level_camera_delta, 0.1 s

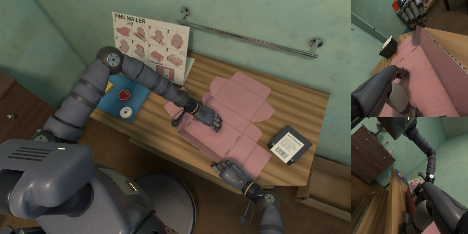R 71 903 165, -38 78 50, -67 -60 43, 30, tips 16 16 107, 16 78 108, 6 44 74, -10 40 66, -21 39 60. L 35 931 386, 10 99 12, -86 3 51, 96, tips 14 14 122, 21 -106 124, 4 -106 125, -13 -107 122, -28 -104 102. Base. Camera 945, -11 90 42, 99 12 0

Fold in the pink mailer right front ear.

R517494513499500500501t500500500i500500500m500500500r500500500l500500500 L498519501498501501494t502492502i500500500m499495500r500501500l500501500 B500500500
